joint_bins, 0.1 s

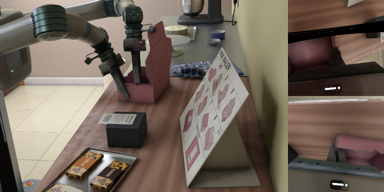R joints 110 16 -114 112 -104 71 -75, 617 -35 31, 41 -5 -91, 12 99 0, 8. L joints 100 19 -94 87 -79 72 -119, 664 -32 94, 8 -30 -95, -13 -95 29, 0. Torso joints 651. Base. Camera 1027 -1434 619, -22 90 -38, 98 21 -6

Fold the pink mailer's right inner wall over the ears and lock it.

128 128 128 128 128 128 128 17 126 128 127 128 126 127 128 0 128 128 128 128
